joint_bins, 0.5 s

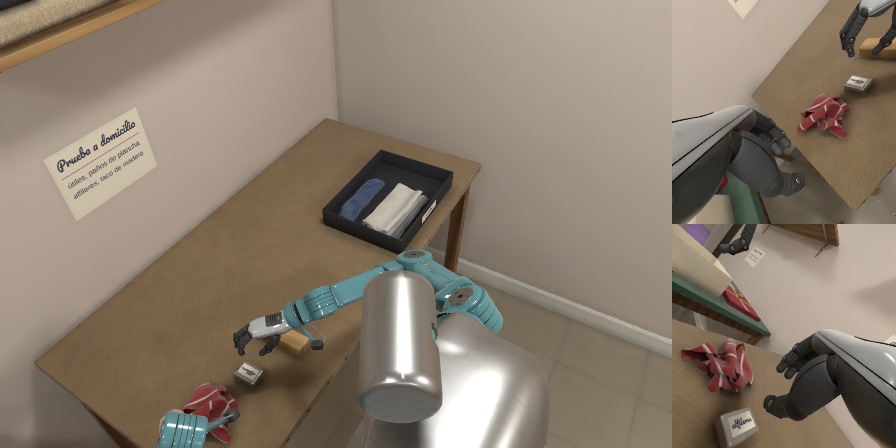R joints 61 39 -64 116 31 -45 36, 537 -33 942, 35 31 -89, 65 60 46, 36, tips 15 22 124, 21 72 125, 4 73 125. L joints 76 59 -48 130 68 -95 50, 452 236 1023, -9 2 -100, -98 18 9, 40, tips 15 -19 124, 21 -74 125, 4 -74 125. Torso joints 265. Base. Camera -71 410 2006, 43 -59 -68, -84 -55 -6

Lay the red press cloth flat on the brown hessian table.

140 120 91 78 166 229 77 90 127 129 128 128 126 128 128 126 128 128 128 128 128 128 128 128 108 128 128 128 128 128 128 128 128 128 128 128 128 128
